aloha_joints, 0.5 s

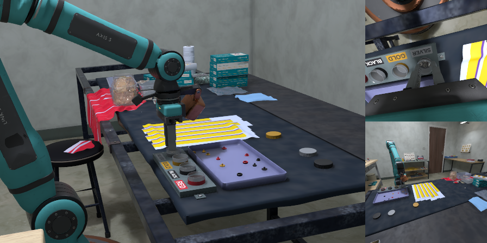R joints -4 -21 139 0 62 9, 395 22 50, 0 0 -100, 8 100 0, 26. Camera -7 -1170 464, 33 90 -27, 93 -36 -5
[-0.069, -0.368, 2.427, -0.004, 1.084, 0.155, 0.23]

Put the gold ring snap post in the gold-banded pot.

[-0.067, -0.372, 2.388, -0.003, 1.129, 0.311, 0.23]
